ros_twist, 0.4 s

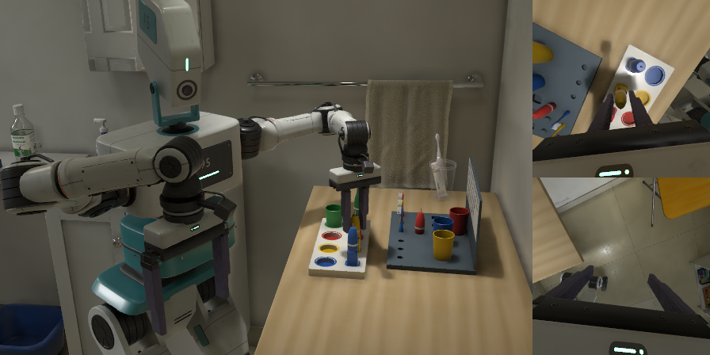R 497 -353 250, 0 0 -100, 0 -100 0, 128. L 337 353 92, 0 0 -100, -43 -90 0, 36. Base. Camera 1215 -937 816, -64 69 -35, 74 67 -4

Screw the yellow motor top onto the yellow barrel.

right_twist: {linear: {x: 0.000, y: 0.000, z: 0.000}, angular: {x: 0.00, y: 0.00, z: 0.00}}
right_gripper: {position: 0.128}
left_twist: {linear: {x: 0.000, y: -0.001, z: 0.000}, angular: {x: 0.00, y: 0.02, z: 2.00}}
left_gripper: {position: 0.036}
cmd_vel: {linear: {x: 0.000, y: 0.000}, angular: {z: 0.000}}
